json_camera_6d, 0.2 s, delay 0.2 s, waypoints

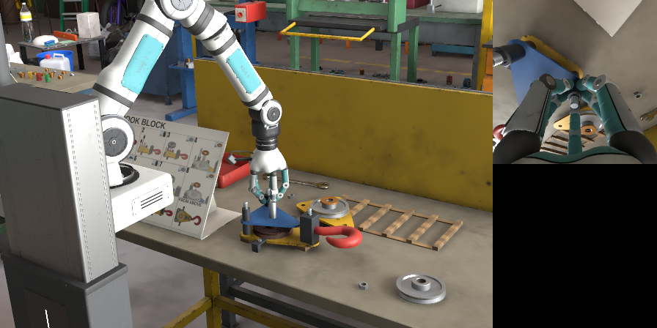R 61 94 1862, 4 93 36, 81 -24 53, 15, tips 0 -16 145, 16 -4 145, 9 12 145, -9 12 145, -15 -5 145. Base. Camera 833, -4 -93 -35
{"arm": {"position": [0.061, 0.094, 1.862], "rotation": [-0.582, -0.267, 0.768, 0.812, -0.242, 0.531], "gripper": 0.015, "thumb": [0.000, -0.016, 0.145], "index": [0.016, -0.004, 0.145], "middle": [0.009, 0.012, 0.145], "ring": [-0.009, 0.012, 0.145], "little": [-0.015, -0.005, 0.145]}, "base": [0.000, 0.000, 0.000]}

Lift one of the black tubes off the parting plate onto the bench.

{"arm": {"position": [0.060, 0.075, 1.855], "rotation": [-0.577, -0.264, 0.773, 0.815, -0.238, 0.528], "gripper": 0.001, "thumb": [0.000, -0.001, 0.136], "index": [-0.007, 0.002, 0.130], "middle": [-0.004, -0.007, 0.130], "ring": [0.004, -0.006, 0.130], "little": [0.008, 0.004, 0.129]}, "base": [0.000, 0.001, 0.000]}
